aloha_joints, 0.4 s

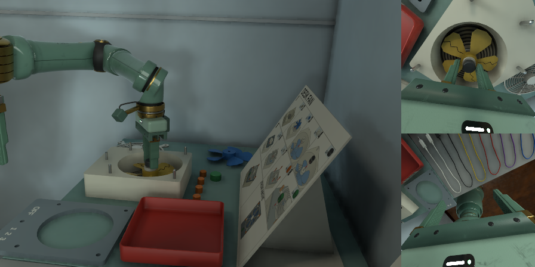R joints 129 29 -95 110 -101 108 -134, 440 -87 1014, 0 0 -100, 0 -100 0, 110. L joints 95 79 -87 115 118 -103 -63, 440 394 848, -1 0 -100, -74 67 0, 38. Torso joints 218. Base. Camera 861 -351 1205, -34 89 -31, 93 37 3
[1.655, 1.376, -1.524, 2.012, 2.065, -1.801, -1.108, 0.35, 2.251, 0.502, -1.661, 1.927, -1.771, 1.891, -2.344, 1.00, 0.218, 0.000, 0.000, 0.000]

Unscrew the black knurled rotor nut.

[1.656, 1.388, -1.525, 2.028, 2.054, -1.792, -2.070, 0.35, 2.252, 0.502, -1.660, 1.927, -1.771, 1.891, -2.344, 1.00, 0.217, 0.000, 0.000, 0.000]
